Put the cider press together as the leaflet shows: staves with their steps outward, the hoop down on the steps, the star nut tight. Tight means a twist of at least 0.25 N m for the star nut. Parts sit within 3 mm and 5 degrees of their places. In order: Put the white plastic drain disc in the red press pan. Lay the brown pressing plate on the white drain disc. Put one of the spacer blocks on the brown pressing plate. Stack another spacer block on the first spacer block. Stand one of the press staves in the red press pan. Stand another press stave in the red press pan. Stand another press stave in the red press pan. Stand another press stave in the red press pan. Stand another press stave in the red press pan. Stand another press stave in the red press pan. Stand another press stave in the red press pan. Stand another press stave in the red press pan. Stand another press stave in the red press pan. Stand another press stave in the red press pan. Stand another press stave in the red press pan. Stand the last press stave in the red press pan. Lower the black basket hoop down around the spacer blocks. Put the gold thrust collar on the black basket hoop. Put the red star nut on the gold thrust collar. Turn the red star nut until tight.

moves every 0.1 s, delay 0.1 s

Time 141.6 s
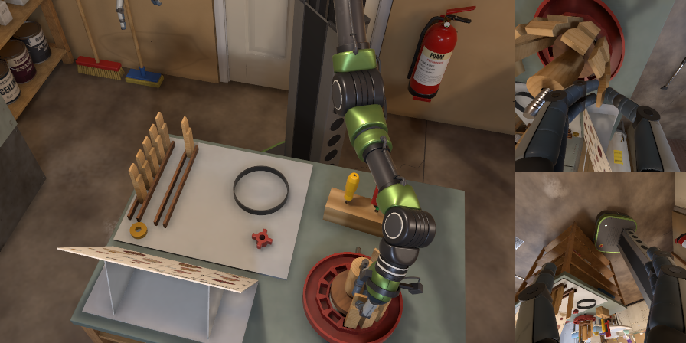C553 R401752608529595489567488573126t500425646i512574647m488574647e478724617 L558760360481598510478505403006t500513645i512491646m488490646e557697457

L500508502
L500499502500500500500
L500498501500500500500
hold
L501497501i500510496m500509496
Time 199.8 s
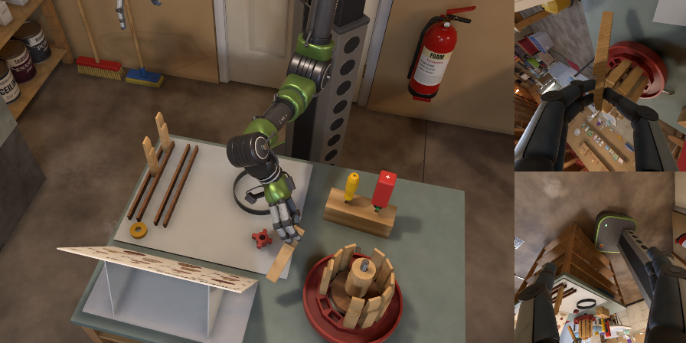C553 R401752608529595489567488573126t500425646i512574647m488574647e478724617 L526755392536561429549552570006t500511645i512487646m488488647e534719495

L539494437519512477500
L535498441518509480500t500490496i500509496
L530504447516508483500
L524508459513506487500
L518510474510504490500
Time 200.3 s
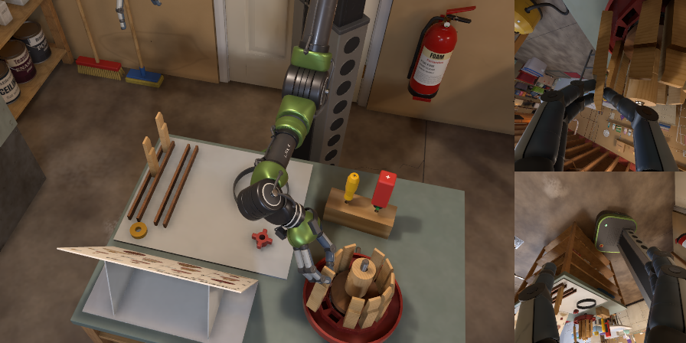C553 R401752608529595489567488573126t500425646i512574647m488574647e478724617 L541755367546565440570516570006t500511645i512488646m488488647e529706469

L515511490507503493500
L513511503
L511509509
L507505508
L504501505
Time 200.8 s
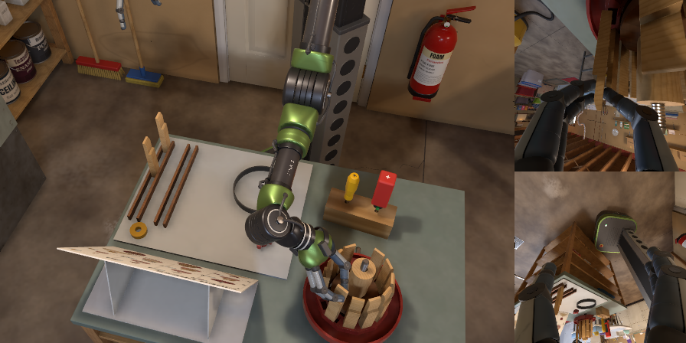C553 R401752608529595489567488573126t500425646i512574647m488574647e478724617 L547760364549566443573504568006t500511645i512488646m488488647e530704466

hold
hold
hold
hold
hold
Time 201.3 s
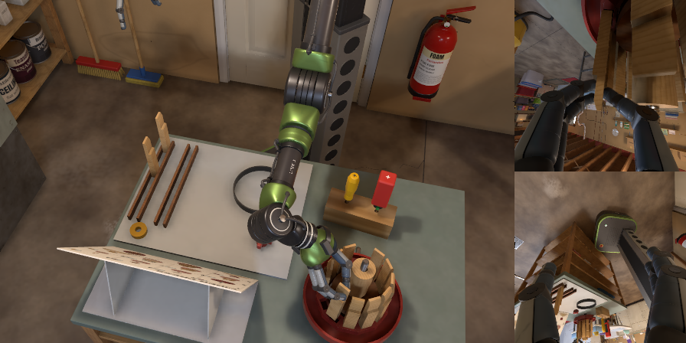C553 R401752608529595489567488573126t500425646i512574647m488574647e478724617 L548760365549566443573504568006t500511645i512488646m488488647e530705466

L500498502
L500498503
hold
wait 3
L502501502498502499500
L504502502497504498500
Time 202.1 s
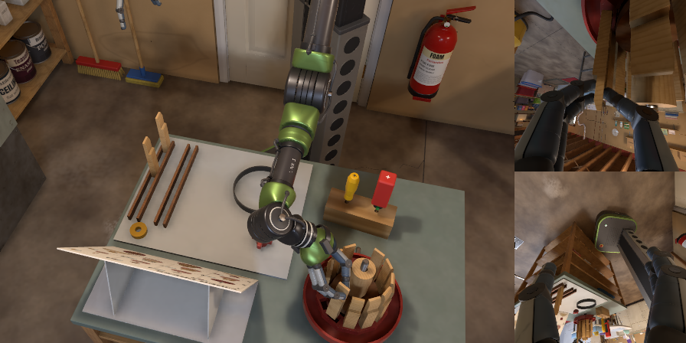C553 R401752608529595489567488573126t500425646i512574647m488574647e478724617 L548760365549566443573505568006t500511645i512488646m488488647e531705467

L504504502498504498500
L503505502
L501506501
L500506501
L500505501
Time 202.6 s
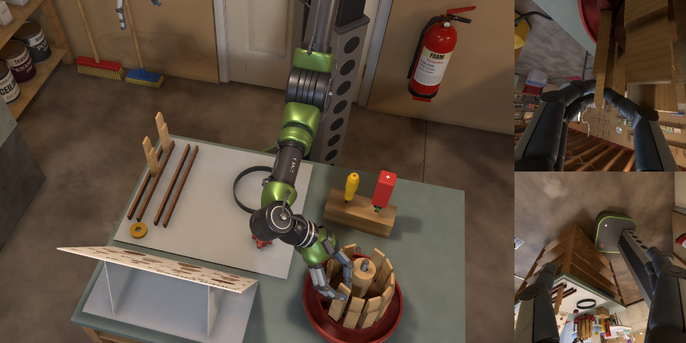C553 R401752608529595489567488573126t500425646i512574647m488574647e478724617 L548763365548564440576504565006t500511645i512488646m488488647e531706469

L500506501
L501506502
L501505501
L501506502
L500506501
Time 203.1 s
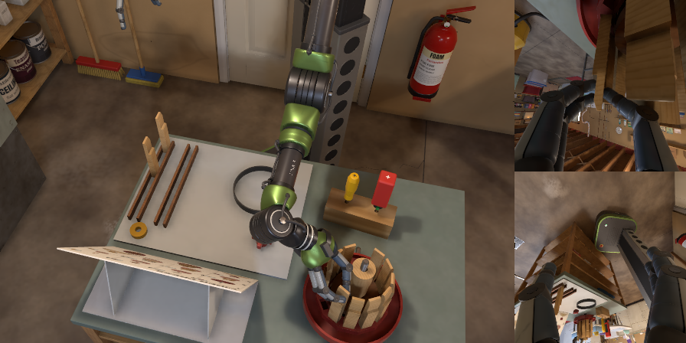C553 R401752608529595489567488573126t500425646i512574647m488574647e478724617 L548765365548564440576504565006t500511645i512488646m488488647e531706468

L500506502
L500505501t500492497i500507497m500508497
L500503501t500497499i500502499m500503499
Lt500501500i500499500m500499500
Lt500502500i500498500m500498500
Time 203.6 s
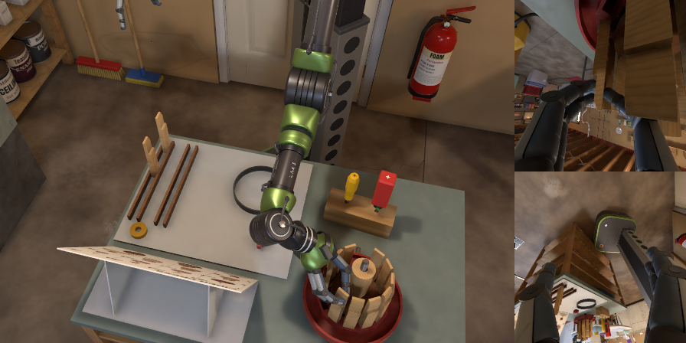C553 R401752608529595489567488573126t500425646i512574647m488574647e478724617 L548768365548564440576504565008t500512645i512487646m488488647e531705467

Lt500503500i500497500m500497500
Lt500504500i500496500m500496500
Lt500506500i500495500m500495500
Li500498500
hold
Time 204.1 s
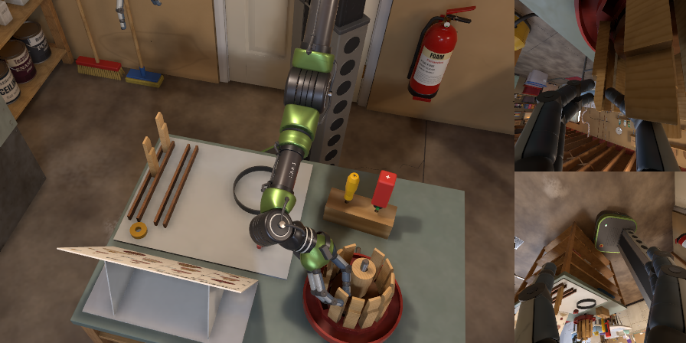C553 R401752608529595489567488573126t500425646i512574647m488574647e478724617 L548768365548564440576504565019t500518645i512482646m488482647e530705467

L501498501t500502500i500500501
L501489501499500500500
L500477501
L495470504497500502500
L488468507495499503500t500503500i500498500m500498500
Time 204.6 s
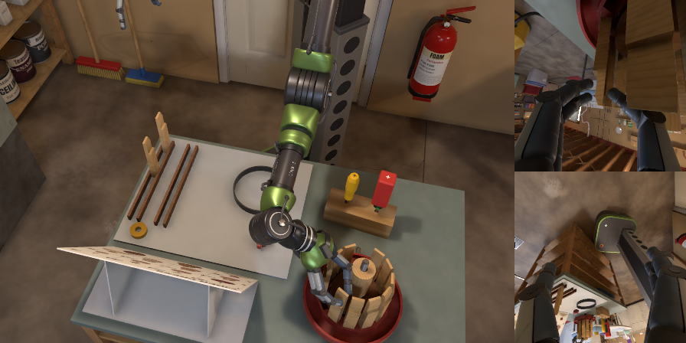C553 R401752608529595489567488573126t500425646i512574647m488574647e478724617 L548764365548564440576505565021t500520645i512482647m488481647e531707469

L474470514491498506500t500502500i500497500
L459471521487496509500
L445475528483494513500
L436479534480493517500
L433484538479491520500
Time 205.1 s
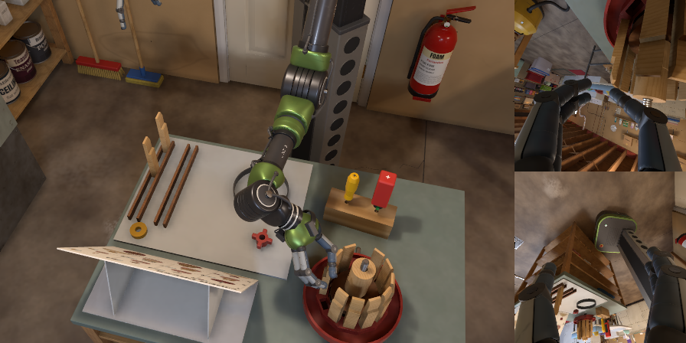C553 R401752608529595489567488573126t500425646i512574647m488574647e478724617 L533752372543559432571525566026t500522645i512479647m488480647e528713480

L433487541478489522500
L435490542479487524500
L437494543480485526500
L439496544482483528500
L441498545484482529500
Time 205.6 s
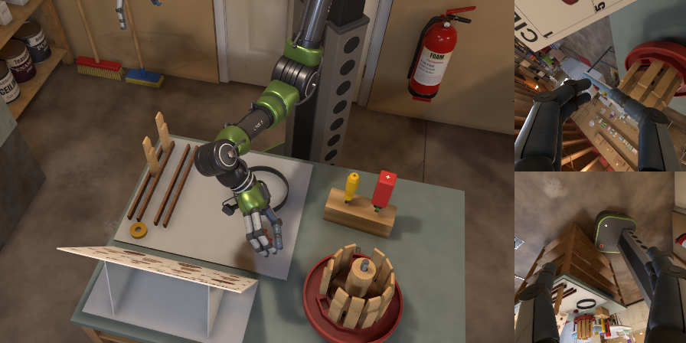C553 R401752608529595489567488573126t500425646i512574647m488574647e478724617 L504747389539549422543565562026t500522645i512479647m488480647e524717493

L442498546486481530500
L444499548489480531500
L445499549492479532500
L447500550495478532500
L448500551498478532500
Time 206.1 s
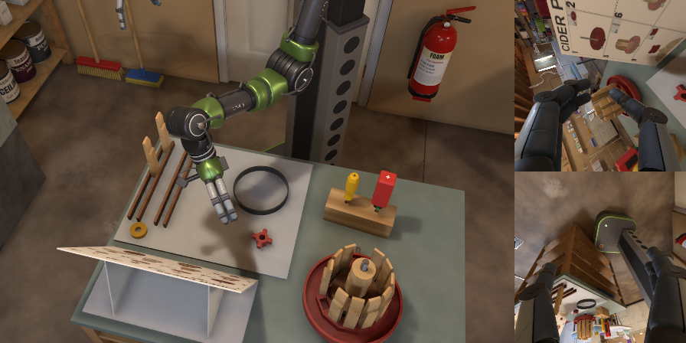C553 R401752608529595489567488573126t500425646i512574647m488574647e478724617 L480746409539552424492584554026t500522645i512479647m488479647e521718500

L449500552501478531500
L449500553505477531500
L450501555508477530500
L451501556512478529500
L452502557514478528500
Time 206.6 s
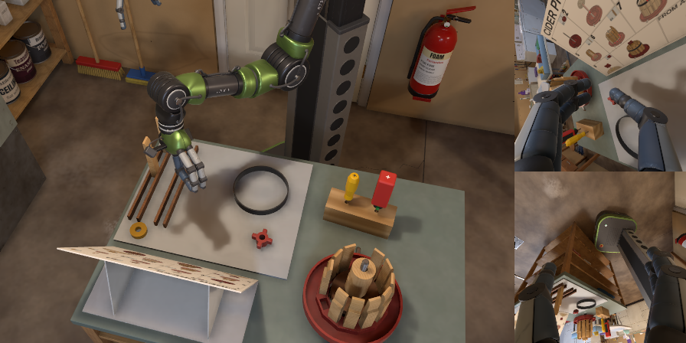C553 R401752608529595489567488573126t500425646i512574647m488574647e478724617 L458747432535571439441567545026t500522645i512479647m488479647e518718504

L452503558517479526500
L453505560519480523500
L453507562521482521500
L454510563522483518500
L457514561521485515500
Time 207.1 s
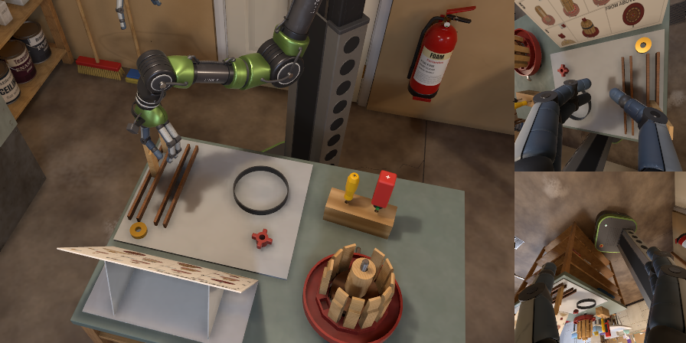C553 R401752608529595489567488573126t500425646i512574647m488574647e478724617 L437749458520593469412531536026t500522645i512479647m488479647e515718506

L460517558520488512500
L468519548516491509500
L476519536513494506500
L486520522509496504500
L493521512
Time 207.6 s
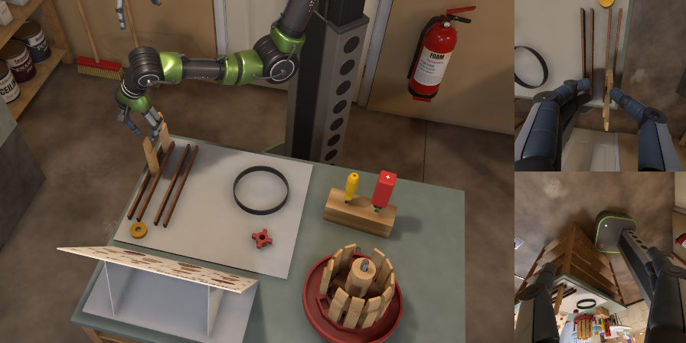C553 R401752609529595489567488573126t500425646i512574647m488574647e478724617 L422757480509599496404510527026t500522645i512479647m488479647e512717509

L499516505
L501509501
hold
hold
hold
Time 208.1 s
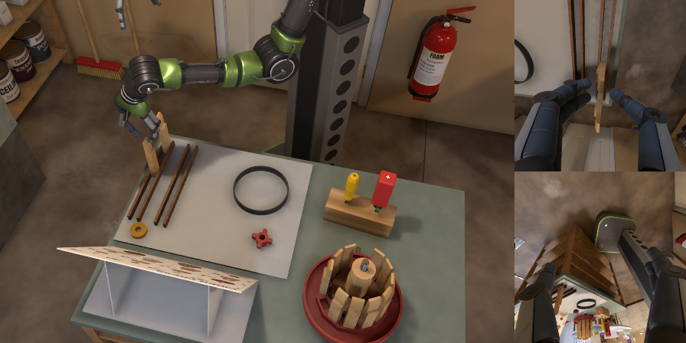C553 R401752608529595489567488573126t500425646i512574647m488574647e478724617 L421762481508600498404509526026t500522645i512479647m488479647e513717509

hold
hold
hold
L502500499
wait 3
L502506499501499501500
L502513499501498501500
L502517499
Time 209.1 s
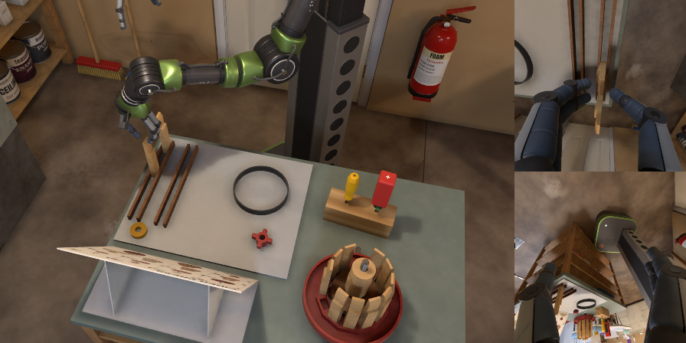C553 R401752608529595489567488573126t500425646i512574647m488574647e478724617 L421765481508600499403508525026t500522645i512479647m488479647e514718509

L502517499t500496500i500505500m500505500
L502514500t500495500i500506500m500506500
L501510500t500495500i500506500m500506500
L501505500t500495500i500506499m500506499
Lt500495500i500506499m500506499
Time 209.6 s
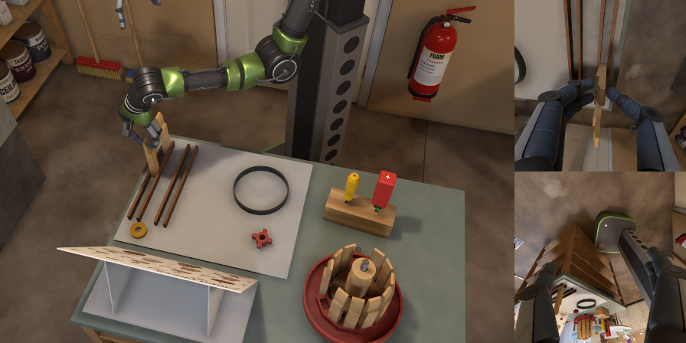C553 R401752608529595489567488573126t500425646i512574647m488574647e478724617 L421770481508600499403508524012t500516645i512486647m488487647e514718509

Lt500495500i500506500m500506500
Lt500495500i500505500m500505500
Lt500498499i500501499m500501499
Lt500494497i500504498m500504498
Lt500489495i500507496m500507496
Lt500488495i500509496m500509496
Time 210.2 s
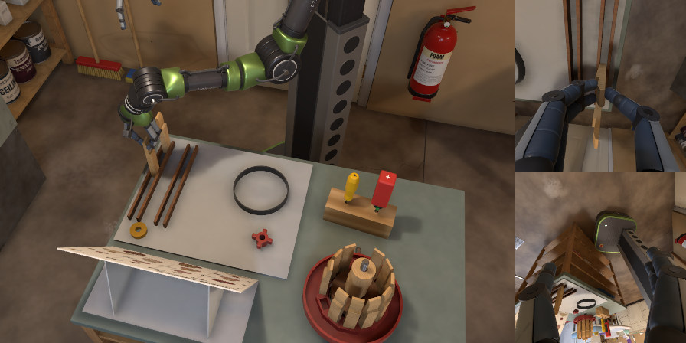C553 R401752608529595489567488573126t500425646i512574647m488574647e478724617 L421770481508600499403508524007t500513645i512489646m488489647e514718509

L501493500m500510496
L501482500
L503472499500499500500
L506469497500498500500
L515471492500496500500
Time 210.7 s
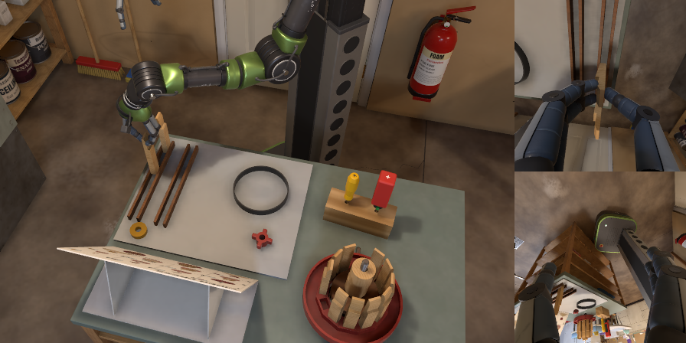C553 R401752608529595489567488573126t500425646i512574647m488574647e478724617 L422761480507600499403508523006t500512645i512489646m488489646e514718509

L526474486500495500500
L541478477500492500500
L555481470500488500500
L565485464500485500500
L570488461500482500500
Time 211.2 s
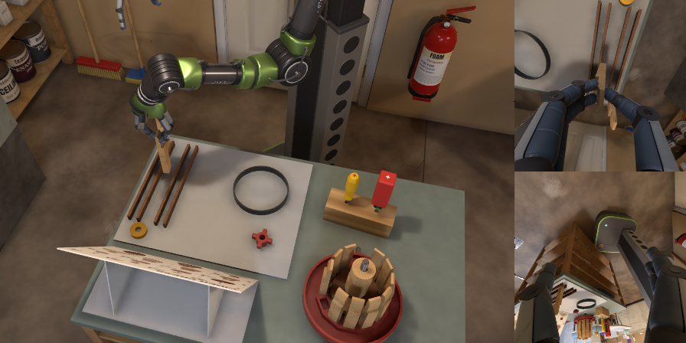C553 R401752608529595489567488573126t500425646i512574647m488574647e478724617 L442753469507600500401507508006t500512645i512489646m488489646e525721510

L571491461500481499500
L572493461500479499500
L571494461500477499500
L572495461500476499500
L571496462499475499500
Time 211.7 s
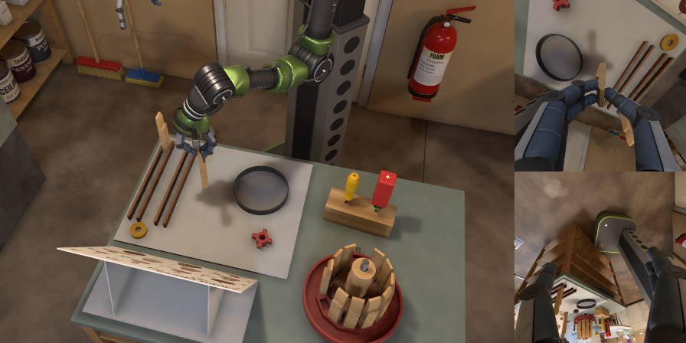C553 R401752608529595489567488573126t500425646i512574647m488574647e478724617 L469750454506600502402507479006t500512645i512489646m488489646e538724514

L571497462499474499500
L571497463499474499500
L571497463500474499500
L571497463500474499500
L571497463500473499500
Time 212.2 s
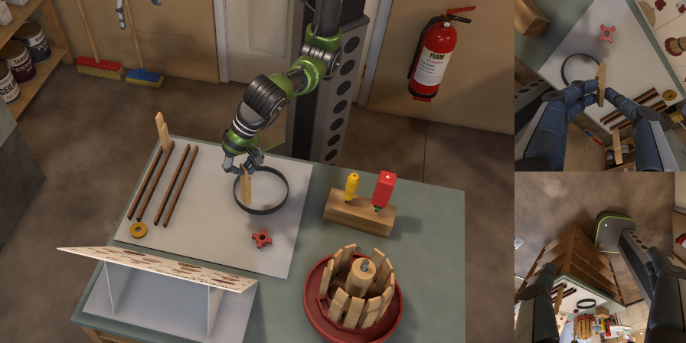C553 R401752608529595489567488573126t500425646i512574647m488574647e478724617 L498749438505600505417507445006t500512645i512489646m488490646e544724518

L571498463499473499500
L572498463499474499500
L572499463499475499500
L573500463500475499500
L573502462500476499500
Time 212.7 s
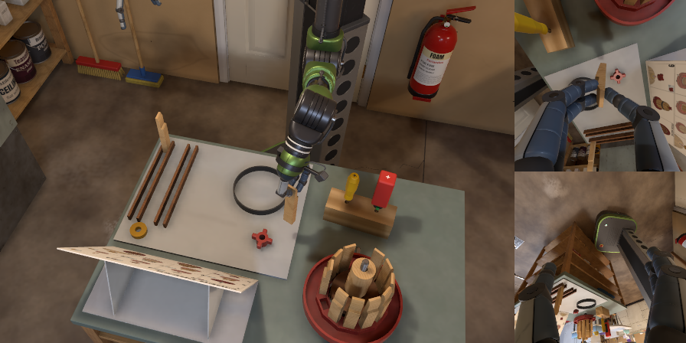C553 R401752608529595489567488573126t500425646i512574647m488574647e478724617 L531748421503600507446507416006t500512645i512489646m488490646e545724513

L573504461500478499500
L571507461500480499500
L569510462500482499500
L562512465499485499500
L552512470499488499500
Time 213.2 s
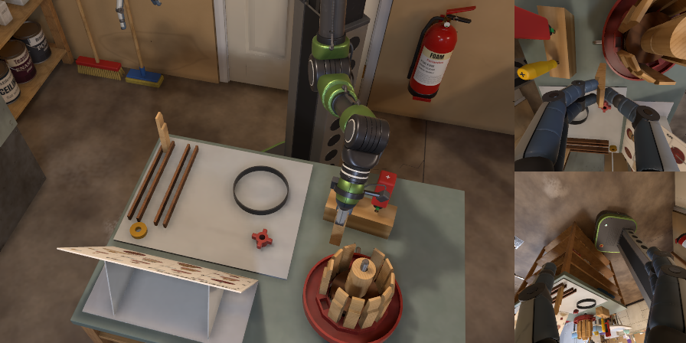C553 R401752608529595489567488573126t500425646i512574647m488574647e478724617 L559752405501600508471508405006t500512645i512489646m488489646e549722500

L536513476499492499500
L521514482
L510512488499498499500
L503508494
hold
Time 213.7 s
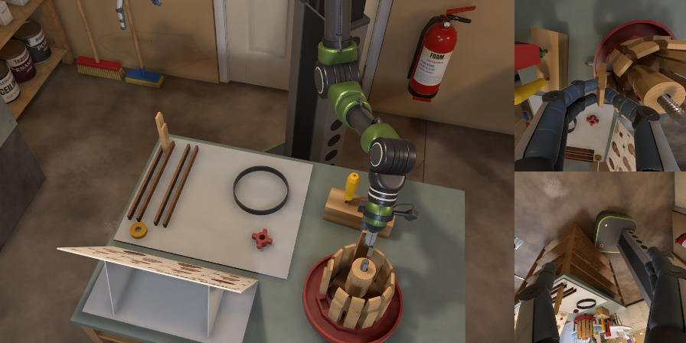C553 R401752608529595489567488573126t500425646i512574647m488574647e478724617 L567757399501600508476508403006t500512645i512489646m488490646e552720494

hold
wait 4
L500498502
hold
hold
hold
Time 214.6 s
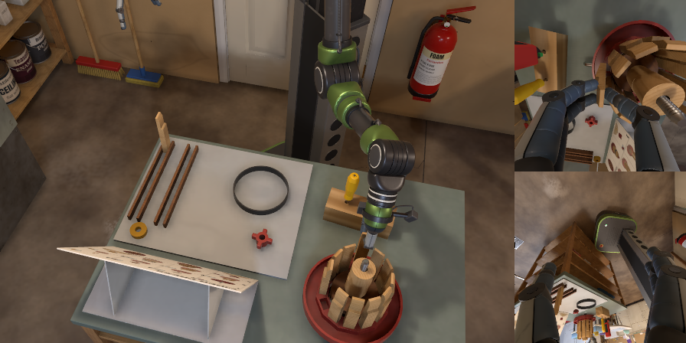C553 R401752608529595489567488573126t500425646i512574647m488574647e478724617 L566757399502600507476507403006t500512645i512489646m488490646e552720494

hold
L500500499
L499500496
L499500494500501500500
L499499494
L499500494501502500500
L499500494
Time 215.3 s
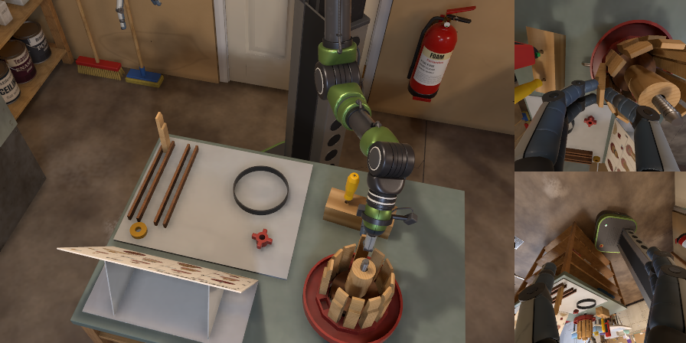C553 R401752608529595489567488573126t500425646i512574647m488574647e478724617 L566758396502600508475508403006t500512645i512489646m488490646e552719492

L499500495500502501500
L499502497
L500504500
L500505501
L501506502
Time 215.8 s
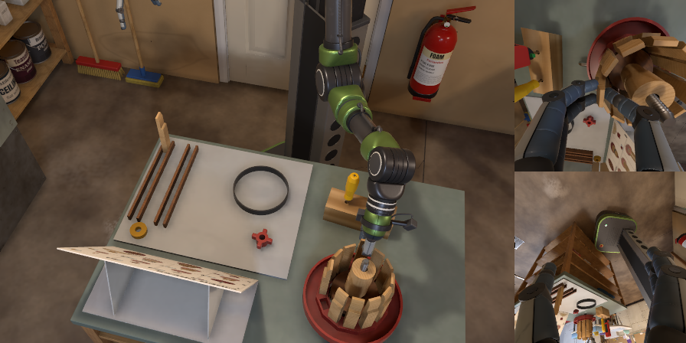C553 R401752608529595489567488573126t500425646i512574647m488574647e478724617 L565759395501600508474508404006t500512645i512489646m488490646e552719490

L501506501498500500500
L501506502496500501500
L501506502493500501500
L501506502491500502500
L500506503490500502500
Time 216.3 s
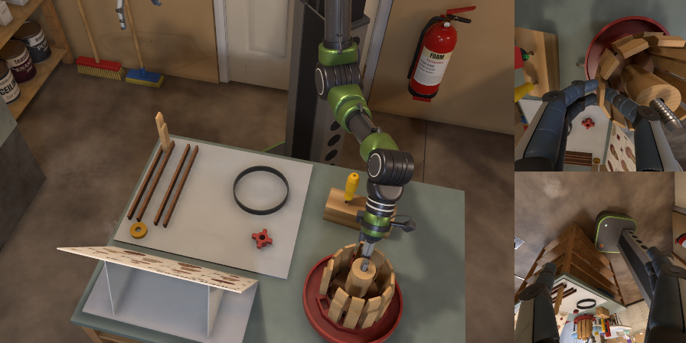C553 R401752608529595489567488573126t500425646i512574647m488574647e478724617 L565762395500600503474503404006t500513645i512489646m488490646e552720494

L500505503489500503500
L501506503491500502500
L501505502494500502500t500493497i500505498m500506498
L501503502496500501500t500498500i500501500m500501500
Lt500501500i500499500m500499500
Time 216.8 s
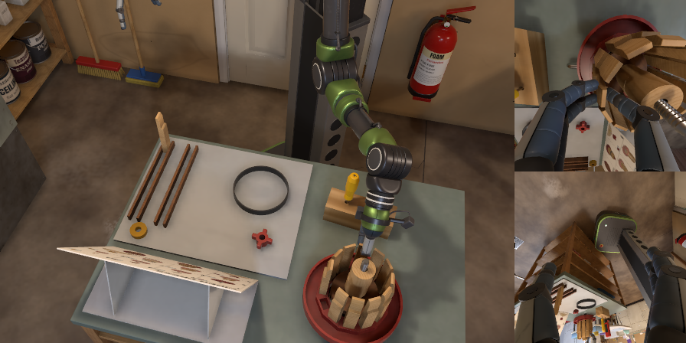C553 R401752608529595489567488573126t500425646i512574647m488574647e478724617 L565764395497600491474490404007t500513645i512489646m488490646e551722500

Lt500502499i500497500m500497500
Lt500503499i500496500m500496500
Lt500504499i500495500m500494500
Lt500504500i500495500m500494500
hold
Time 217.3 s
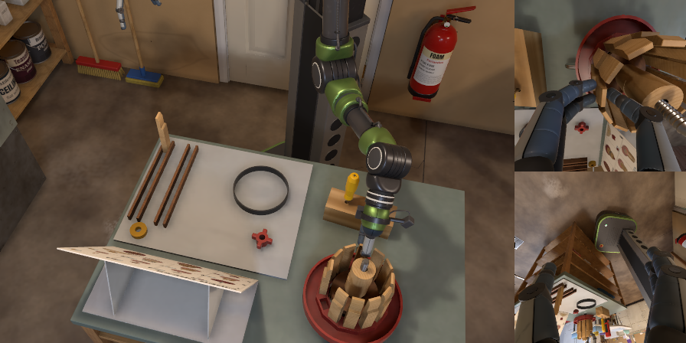C553 R401752608529595489567488573126t500425646i512574647m488574647e478724617 L565765395497599489474489404016t500518645i512485646m488485646e551722501

hold
L500492502
L500481502
L497473504501501501500
L493471507501502501500t500503500i500497500m500497500
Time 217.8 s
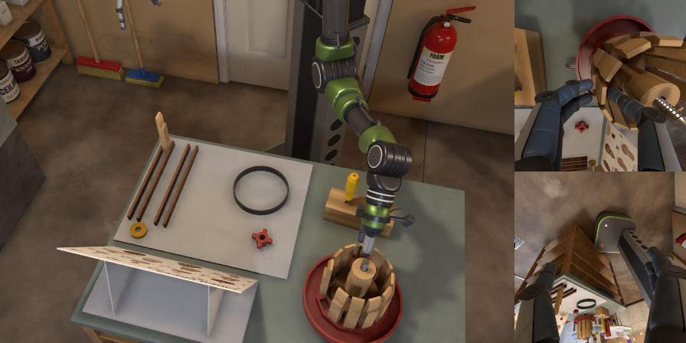C553 R401752608529595489567488573126t500425646i512574647m488574647e478724617 L565760395497599489474489404021t500519645i512482646m488482646e551722501

L483475515502504502500
L471479523503506502500
L458484534504510504500
L448488542505513505500
L441492547507515505500
